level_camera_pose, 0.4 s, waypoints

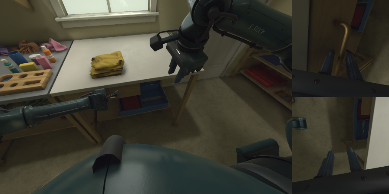R 98 236 309, -5 97 25, -39 -25 88, 31. L -239 508 435, -16 72 68, 17 70 -69, 28. Base. Head -14 48. Camera 1226, 0 75 66, 100 0 0
R525559327495597525461475588031 L440627359484572568517570431028 B500500500 E500500

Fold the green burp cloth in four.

L443599333486580558539558429028
